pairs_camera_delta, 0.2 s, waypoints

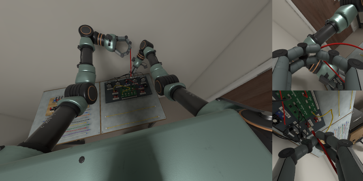R -45 -131 733, -49 69 52, -8 57 -82, 0, tips 0 -8 146, 12 4 148, -12 1 146. L -29 -239 522, 96 21 20, -24 96 15, 0, tips 0 6 130, 12 -3 131, -12 -3 131. Base. Camera 812, 0 -51 -86

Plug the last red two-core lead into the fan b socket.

R: position x=+15 y=-3 z=+7 rotation rx=-0.1 ry=+4.2 rz=+7.0 grip=+1 thumb thumb_x=+0 thumb_y=+6 thumb_z=-3 index index_x=+0 index_y=-7 index_z=-3 middle middle_x=+0 middle_y=-2 middle_z=-1 | L: position x=+9 y=+4 z=+4 rotation rx=-0.1 ry=-0.5 rz=-0.8 grip=+1 thumb thumb_x=+0 thumb_y=-15 thumb_z=-12 index index_x=+0 index_y=+12 index_z=-8 middle middle_x=+0 middle_y=+12 middle_z=-9 | base forward=+0 left=+0 turn_left=+0.0
